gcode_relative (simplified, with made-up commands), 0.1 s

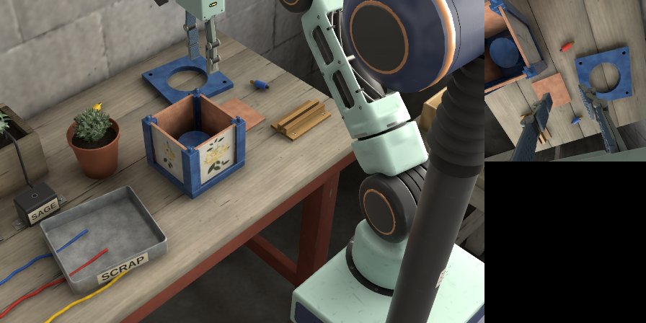R 638 -127 159, -1 0 -100, 99 -11 -1, 56. Base. Camera -294 657 1025, 51 -50 -70, -69 -72 0

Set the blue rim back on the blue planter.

G91 G1 X14.7 Y-11.2 Z-16.8 A0.0 B0.1 C-0.6 S56.0
